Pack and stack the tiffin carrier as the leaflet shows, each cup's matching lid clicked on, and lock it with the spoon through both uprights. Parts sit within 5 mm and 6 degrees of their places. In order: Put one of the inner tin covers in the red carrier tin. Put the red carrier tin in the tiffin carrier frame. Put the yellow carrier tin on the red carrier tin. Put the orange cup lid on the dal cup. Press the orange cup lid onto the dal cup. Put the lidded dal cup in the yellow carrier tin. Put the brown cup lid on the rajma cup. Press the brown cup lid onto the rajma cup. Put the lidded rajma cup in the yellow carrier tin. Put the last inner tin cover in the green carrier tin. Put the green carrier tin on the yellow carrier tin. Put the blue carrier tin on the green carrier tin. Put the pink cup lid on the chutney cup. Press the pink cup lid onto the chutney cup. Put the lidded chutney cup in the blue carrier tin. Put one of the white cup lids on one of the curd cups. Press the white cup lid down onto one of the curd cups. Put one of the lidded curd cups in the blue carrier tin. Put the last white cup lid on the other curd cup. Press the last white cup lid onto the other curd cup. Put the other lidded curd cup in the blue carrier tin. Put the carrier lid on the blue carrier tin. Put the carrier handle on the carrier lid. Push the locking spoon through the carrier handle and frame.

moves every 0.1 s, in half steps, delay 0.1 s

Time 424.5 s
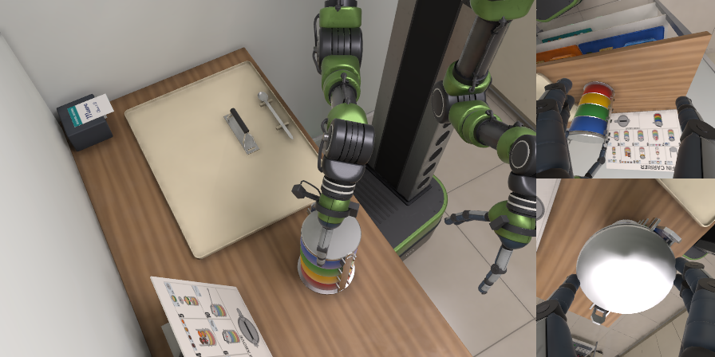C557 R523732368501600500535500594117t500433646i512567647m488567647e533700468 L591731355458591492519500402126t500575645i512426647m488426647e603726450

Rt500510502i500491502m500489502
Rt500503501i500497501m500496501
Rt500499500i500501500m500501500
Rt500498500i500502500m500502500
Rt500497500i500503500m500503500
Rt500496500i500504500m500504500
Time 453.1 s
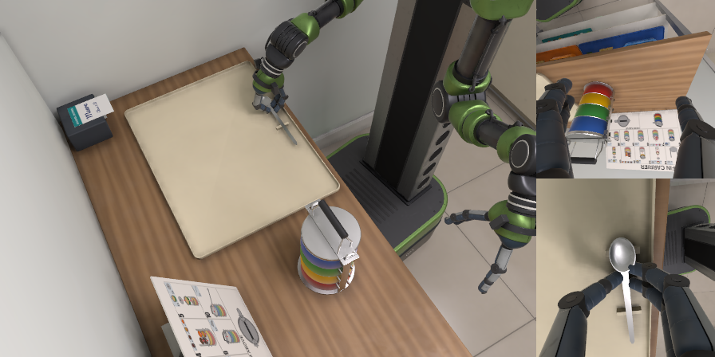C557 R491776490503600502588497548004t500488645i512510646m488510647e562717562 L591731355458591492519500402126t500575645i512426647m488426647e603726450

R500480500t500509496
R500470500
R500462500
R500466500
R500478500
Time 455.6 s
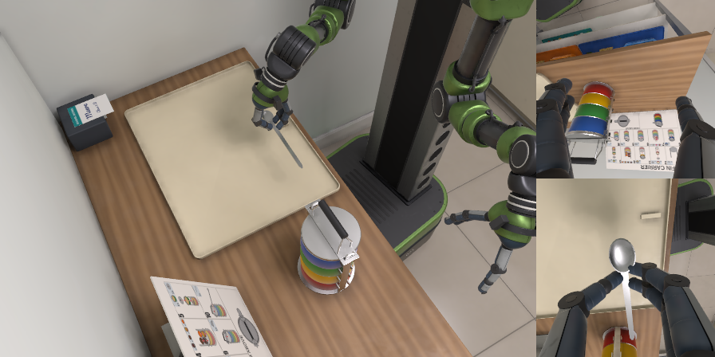C557 R494746448504600500588497547004t500488645i512510646m488510646e535726530 L591731355459591492519500402126t500575645i512426647m488426647e603726450

R513434392496502498500
R513436392
R514438395496500498500
R512446407
R509456426
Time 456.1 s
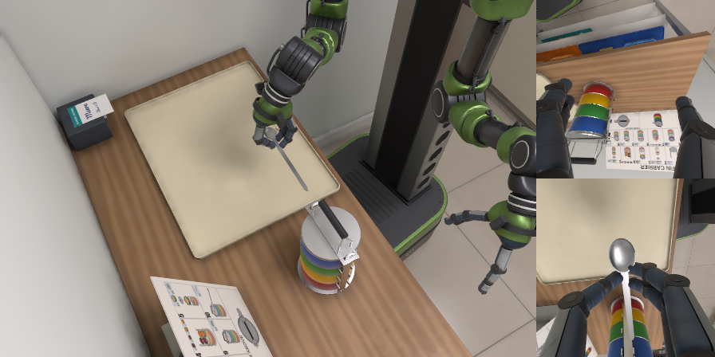C557 R496734427505600498589497546004t500488645i512510646m488510646e529723509 L591731355459591492519500402126t500575645i512426647m488426647e603726450

R505472455
R503486481
hold
hold
hold
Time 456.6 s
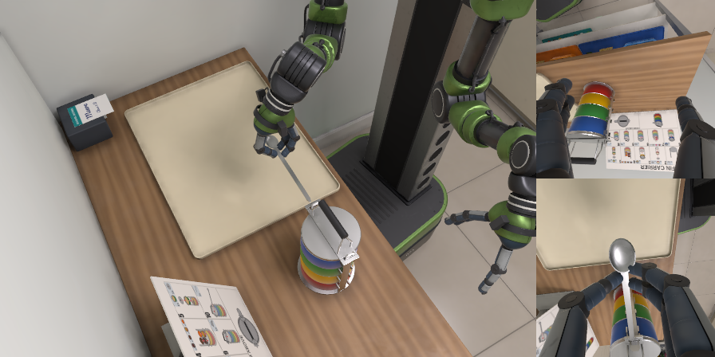C557 R496730419505600498589497546004t500488645i512510646m488510646e527719499 L591731355458591492519500402126t500575645i512426647m488426647e603726450

hold
R504500497
R507498495
R510498489
R511498488498498499500
R513498484
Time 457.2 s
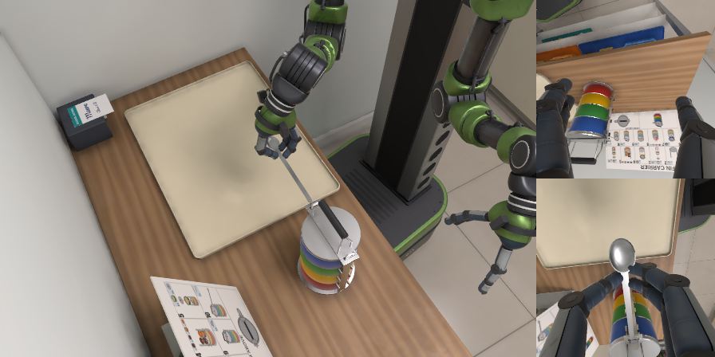C557 R497730417505600498589497546004t500488645i512510646m488510646e527719498 L591731355458591492519500402126t500575645i512426647m488426647e603726450

R515498480
R518498473500500500500
R522500466
R528498454
R534498443
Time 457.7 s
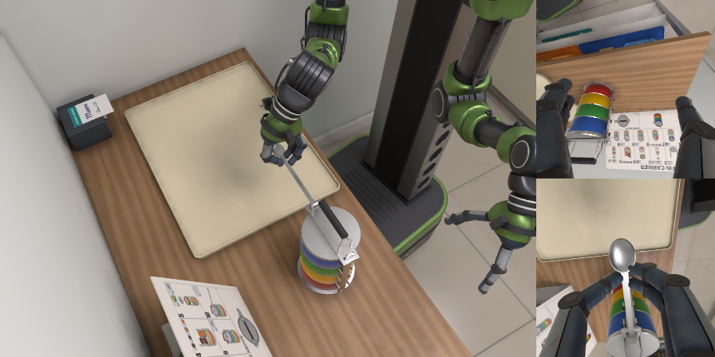C557 R501730412505600497588497547004t500488645i512510646m488510646e528718494 L591731355458591492519500402126t500575645i512426647m488426647e603726450

R537498436
R537498436
R534498443
R526498453
R520498465
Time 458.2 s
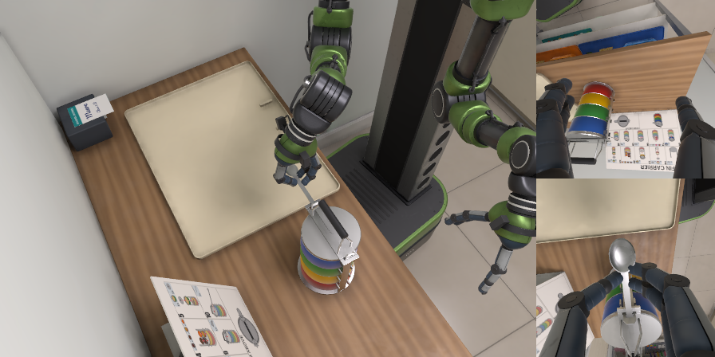C557 R508730397505600498588496547004t500488645i512510646m488510646e530712483 L591731355458591492519500402126t500575645i512426647m488426647e603726450

R516498472
R516500477
R516498477
R513498484
R505498494
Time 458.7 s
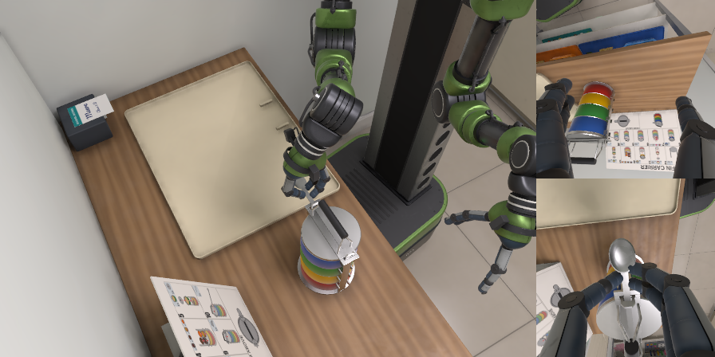C557 R512730391505600498588497547004t500488645i512510646m488510646e531709479 L591731355458591492519500402126t500575645i512426647m488426647e603726450

hold
hold
hold
hold
hold
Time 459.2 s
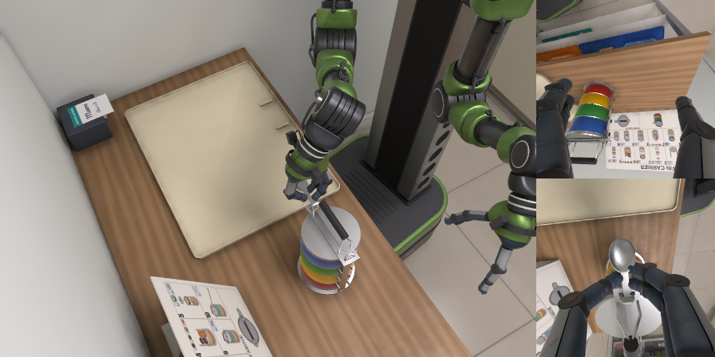C557 R512730389505600497588497547004t500488645i512510646m488510646e531709478 L591731355458591492519500402126t500575645i512426647m488426647e603726450

hold
R500496504
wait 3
Rt500507498i500495498m500493498
Rt500502499i500498499m500498499
Rt500499500i500501500m500501500
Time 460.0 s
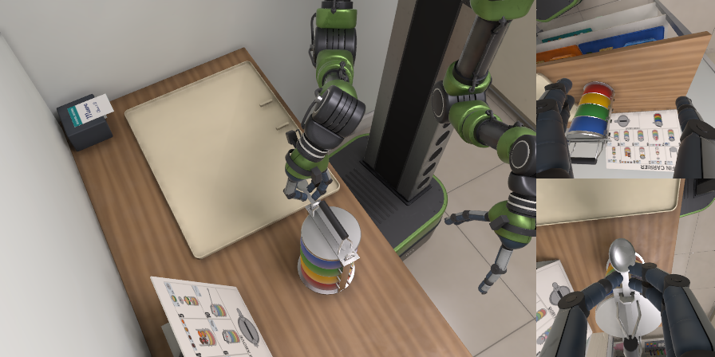C557 R512730390505600497588497547005t500488645i512510646m488510647e531709478 L591731355458591492519500402126t500575645i512426647m488426647e603726450

Rt500498500i500502500m500502500
Rt500497500i500503500m500503500
Rt500496500i500504500m500504500
Rt500488500i500513500m500513500
Ri500513500m500513500
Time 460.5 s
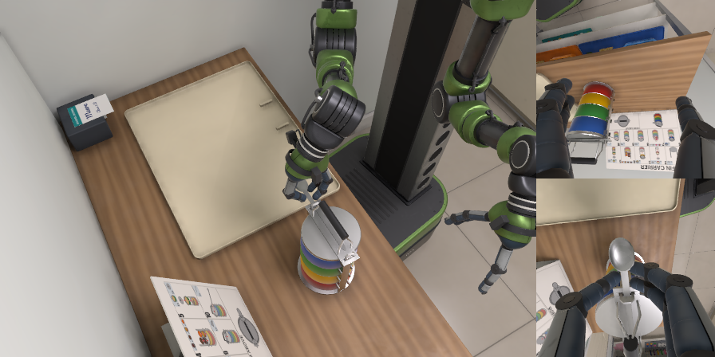C557 R512730390505600497588497547011t500485645i512513646m488513647e531709478 L591731355458591492519500402126t500575645i512426647m488426647e603726450

Rt500491500
hold
hold
hold
R500500504
R493498514502500501500
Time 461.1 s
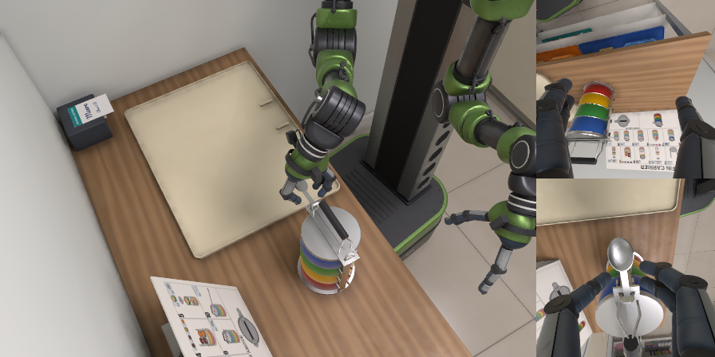C557 R512730390505600497588497547035t500473645i512526646m488526647e531709478 L591731355458591492519500402126t500575645i512426647m488426647e603726450

R484496528505498503500
R479494536507498504500
R478494538505498503500
R485496528
R494498515502500501500
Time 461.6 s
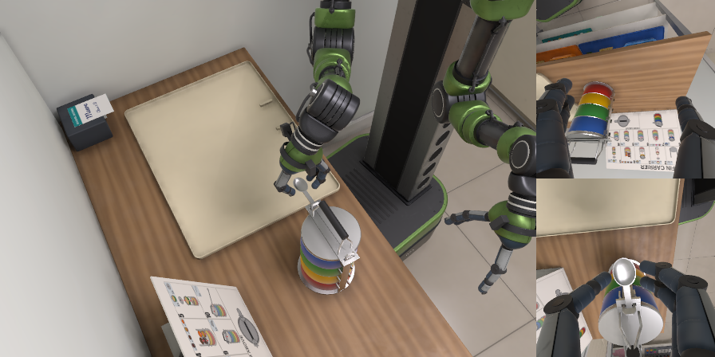C557 R509729395504600501588496548035t500473645i512526646m488526647e530710480 L591731355458591492519500402126t500575645i512426647m488426647e603726450

hold
Rt500503500i500496500m500495500
Rt500504500i500495500
Rt500504500m500495500
Rt500504500i500495500m500495500
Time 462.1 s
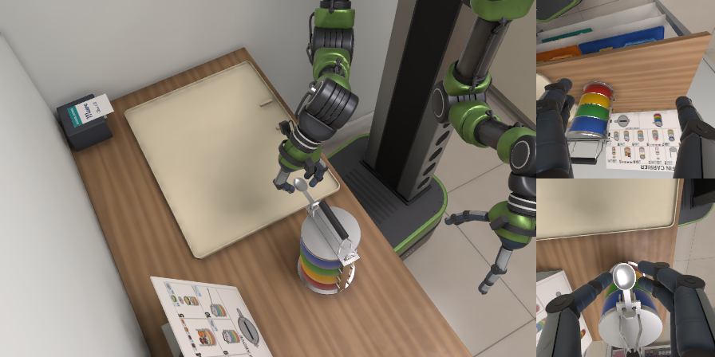C557 R509729396503600502588496547029t500476645i512522646m488522647e530711481 L591731355458591492519500402126t500575645i512426647m488426647e603726450

Rt500504500i500496500
Rt500504500
Rt500502499i500499499m500497499
hold
Rt500503499i500497499m500495499
Rm500496499
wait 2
R501496498
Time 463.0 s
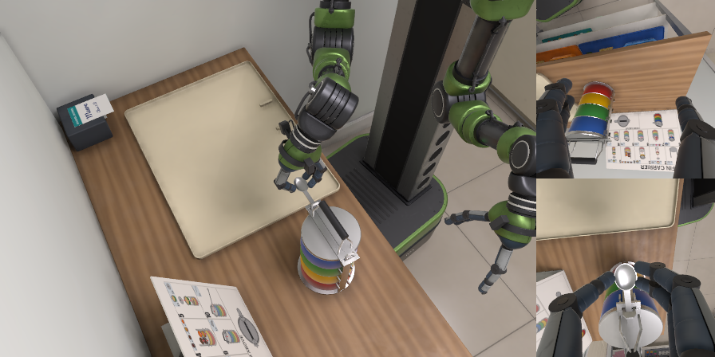C557 R509729396503600502588496547023t500478645i512519646m488519647e530711481 L591731355458591492519500402126t500575645i512426647m488426647e603726450

R505496496
R508496488
R510498485
R512498481
R513498480
